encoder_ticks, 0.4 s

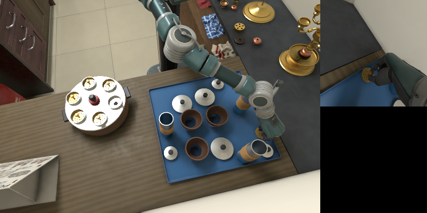R joints 82 2 -101 42 -105 43 -151, 744 76 34, 0 0 -100, 94 35 0, 2, tips 15 33 125, 16 57 127, 6 44 74, -10 40 66, -22 39 60. Torso joints 651. Base. Camera 825 -373 811, -41 12 -90, 37 93 -5
2986,2074,902,2528,858,2540,331,2,15,33,125,16,57,127,6,44,74,-10,40,66,-22,39,60,651,0,0,2048

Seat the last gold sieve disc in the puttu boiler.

3002,2083,904,2550,858,2554,340,0,17,51,119,19,39,119,6,44,71,-10,40,63,-20,39,56,650,0,0,2048
